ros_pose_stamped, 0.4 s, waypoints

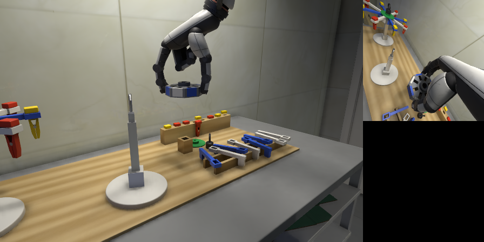R 648 201 243, 0 -1 -100, 64 76 -1, 91, tips 22 9 177, 34 121 178, 9 121 178, -15 61 80, -31 59 73. Base. Camera 64 407 329, 91 -31 -29, -33 -94 -2
pose: {position: {x: 0.6483, y: 0.2010, z: 0.2430}, orientation: {x: 0.343, y: 0.939, z: -0.004, w: 0.002}}
gripper: {position: 0.0906}
thumb: {thumb_x: 0.0218, thumb_y: 0.0094, thumb_z: 0.1767}
index: {index_x: 0.0335, index_y: 0.1214, index_z: 0.1780}
middle: {middle_x: 0.0092, middle_y: 0.1213, middle_z: 0.1778}
ring: {ring_x: -0.0146, ring_y: 0.0607, ring_z: 0.0797}
little: {little_x: -0.0311, little_y: 0.0593, little_z: 0.0725}
base: {forward: 0.0000, left: 0.0000, turn_left: 0.000}

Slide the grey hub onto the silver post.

pose: {position: {x: 0.6001, y: 0.2948, z: 0.2893}, orientation: {x: 0.409, y: 0.913, z: 0.000, w: 0.000}}
gripper: {position: 0.0755}
thumb: {thumb_x: 0.0228, thumb_y: 0.0385, thumb_z: 0.1747}
index: {index_x: 0.0325, index_y: 0.1074, index_z: 0.1780}
middle: {middle_x: 0.0082, middle_y: 0.1073, middle_z: 0.1759}
ring: {ring_x: -0.0141, ring_y: 0.0604, ring_z: 0.0793}
little: {little_x: -0.0304, little_y: 0.0593, little_z: 0.0725}
base: {forward: 0.0000, left: -0.0001, turn_left: 0.000}
